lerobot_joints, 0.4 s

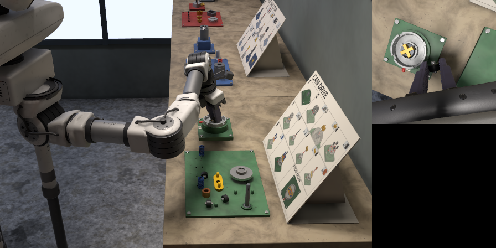R joints 9 92 -80 104 -98 86 45, 643 391 972, 20 25 -95, 77 -64 -1, 21. Torso joints 626. Base. Camera 924 -1001 1734, -23 84 -49, 97 26 -1
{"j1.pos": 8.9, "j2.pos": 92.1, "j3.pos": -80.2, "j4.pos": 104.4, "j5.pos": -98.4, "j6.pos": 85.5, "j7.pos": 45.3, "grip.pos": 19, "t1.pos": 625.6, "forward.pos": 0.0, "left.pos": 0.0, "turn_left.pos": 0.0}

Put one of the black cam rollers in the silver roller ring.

{"j1.pos": -2.5, "j2.pos": 92.1, "j3.pos": -81.5, "j4.pos": 91.6, "j5.pos": -98.1, "j6.pos": 82.2, "j7.pos": 34.0, "grip.pos": 13, "t1.pos": 625.6, "forward.pos": 0.0, "left.pos": 0.0, "turn_left.pos": 0.0}
